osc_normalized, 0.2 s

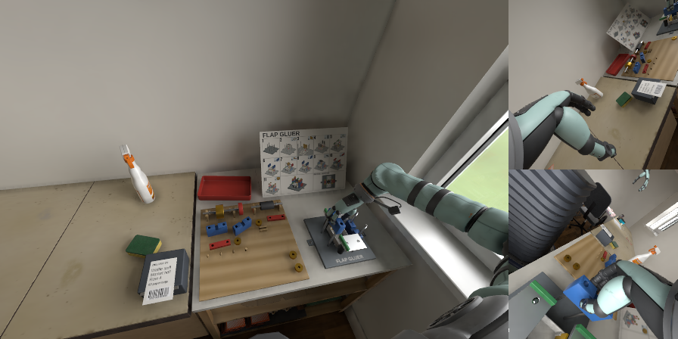R 357 -447 856, 1 1 -100, 19 98 1, 15, tips 12 25 104, 17 52 105, 3 53 105. L 358 379 1119, 0 0 -100, -87 50 0, 64, tips 13 -1 104, 17 -78 106, 3 -77 105. Base. Head -22 36. Camera 127 -33 1399, 69 -30 -66, -37 -93 4

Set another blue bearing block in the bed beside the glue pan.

[0.000, 0.001, -0.093, 0.000, 0.000, 0.000, 1.00, 0.000, 0.000, 0.000, 0.000, 0.000, 0.000, 0.000, 0.000, 0.000, 0.000, 0.000, 0.000, 0.000, 0.000, 0.000, -0.59, 0.000, 0.000, 0.000, 0.000, 0.000, 0.000, 0.000, 0.000, 0.000, 0.000, 0.000, 0.000, 0.000, 0.000]
